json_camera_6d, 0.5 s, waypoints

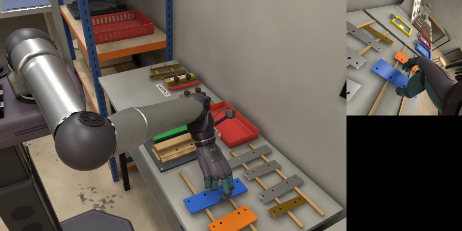R 124 199 809, 0 79 61, 46 54 -70, 56, tips 15 11 124, 24 83 126, 7 83 126, -10 40 66, -22 39 60. Base. Camera 1552, 0 -79 -61
{"arm": {"position": [0.124, 0.199, 0.809], "rotation": [0.888, -0.279, 0.366, 0.460, 0.544, -0.701], "gripper": 0.056, "thumb": [0.015, 0.011, 0.124], "index": [0.024, 0.083, 0.126], "middle": [0.007, 0.083, 0.126], "ring": [-0.010, 0.040, 0.066], "little": [-0.022, 0.039, 0.060]}, "base": [0.000, 0.000, 0.000]}

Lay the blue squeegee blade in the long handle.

{"arm": {"position": [0.126, 0.227, 0.821], "rotation": [0.903, -0.259, 0.344, 0.430, 0.553, -0.713], "gripper": 0.057, "thumb": [0.014, 0.011, 0.124], "index": [0.024, 0.083, 0.125], "middle": [0.007, 0.083, 0.126], "ring": [-0.010, 0.040, 0.066], "little": [-0.021, 0.040, 0.059]}, "base": [0.000, 0.000, 0.000]}
